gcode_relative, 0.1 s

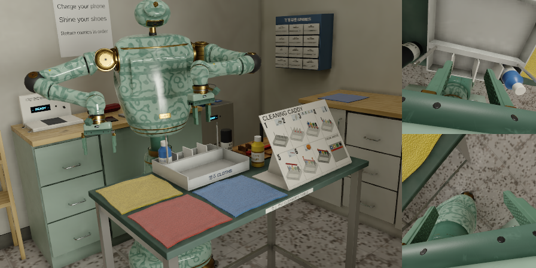R 273 -333 114, 16 -4 -99, -29 -96 -1, 110. L 398 93 217, 1 0 -100, 26 -97 1, 54. Base. Camera 1879 -486 610, -90 35 -27, 37 93 -5

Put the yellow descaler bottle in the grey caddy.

T2 G91 G1 X7.4 Y18.1 Z-2.3
